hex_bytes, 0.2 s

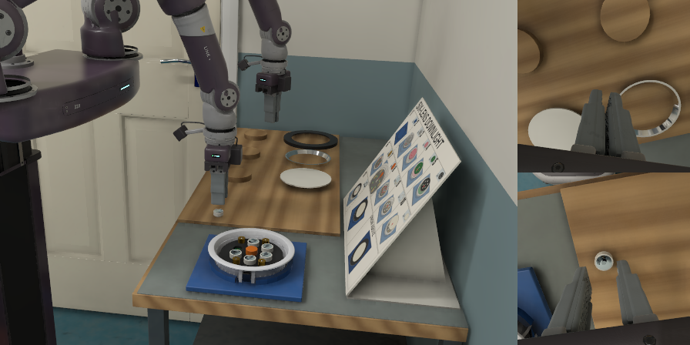R -67 496 1142, 1 100 0, 10 -1 100, 29. L 50 413 1488, 0 100 -1, 58 1 82, 7. Base. Camera 553, 1 36 93, 100 -4 0

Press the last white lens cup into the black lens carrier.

80E80487780880B802B10800800800800800800E8E800800800
